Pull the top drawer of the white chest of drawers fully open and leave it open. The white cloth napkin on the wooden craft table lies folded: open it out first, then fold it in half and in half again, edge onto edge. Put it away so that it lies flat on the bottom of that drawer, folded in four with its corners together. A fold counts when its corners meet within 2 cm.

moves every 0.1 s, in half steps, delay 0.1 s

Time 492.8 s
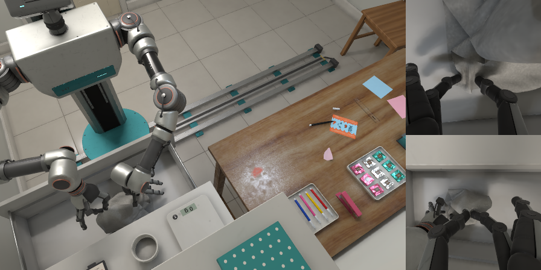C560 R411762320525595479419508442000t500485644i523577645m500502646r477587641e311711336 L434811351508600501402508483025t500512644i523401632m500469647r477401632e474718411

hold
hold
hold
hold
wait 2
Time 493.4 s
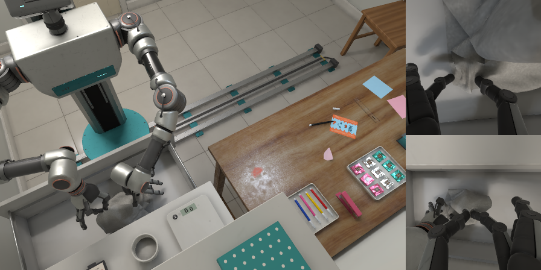C560 R411762320525595479419508442000t500485644i523577645m500502646r477587641e311711336 L434811351508600501402508483037t500512644i523401632m500457647r477401632e474718411

hold
Lm500503500
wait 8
L502506500501500506500
L504508501499500514500
L504508501498500518500
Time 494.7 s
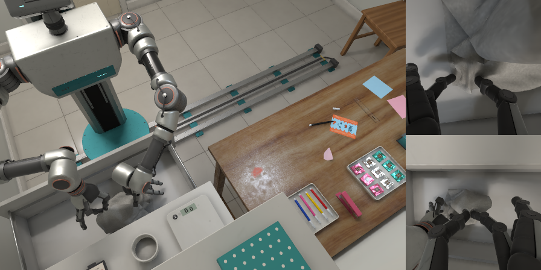C560 R411762320525595479419508442000t500485644i523577645m500502646r477587641e311711336 L434811351504600501401504483035t500511644i523401632m500459647r477401632e475718411

L503508503498500516500
L501508502498500510500
hold
hold
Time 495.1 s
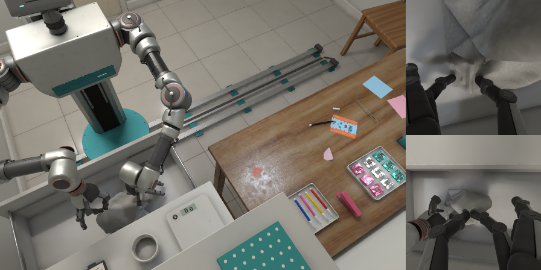C560 R411762320525595479419508442000t500485644i523577645m500502646r477587641e311711336 L435811351496600499401496483036t500512645i523401632m500459646r477401632e480720415

L500510500
Lm500501502
Lm500510502
Lm500513502
L500510502501500504500m500513502
Lm500513501
